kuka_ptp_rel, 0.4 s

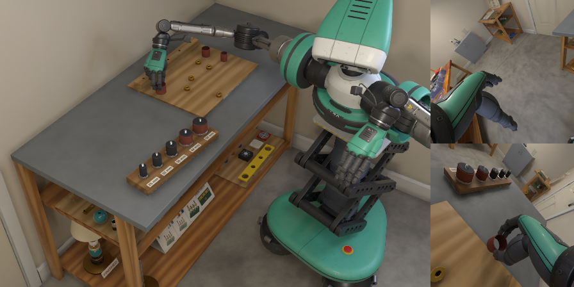R joints -28 75 62 70 106 -85 -63, 397 -649 91, 0 -1 -100, 86 52 -1, 36, tips 15 20 124, 24 70 125, 6 71 125, -10 41 57, -22 41 51. L joints 129 75 -69 125 91 -98 50, 441 250 308, 0 0 -100, -100 0 0, 96, tips 15 12 123, 21 -106 124, 4 -106 125, -13 -107 122, -28 -104 102. Torso joints 133. Base. Camera 1440 750 1337, -52 -54 -67, -73 69 1

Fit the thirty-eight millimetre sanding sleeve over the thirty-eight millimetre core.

R: PTP_REL {A1 0.18, A2 -0.21, A3 -0.37, A4 4.10, A5 -0.49, A6 1.33, A7 3.72}
R: GRIP(21.1)
R: SET_ring({ring_x -0.9, ring_y 0.7, ring_z -0.8})
L: PTP_REL {A1 -0.04, A2 0.08, A3 -0.02, A4 -0.03, A5 -0.01, A6 0.06, A7 -0.08}
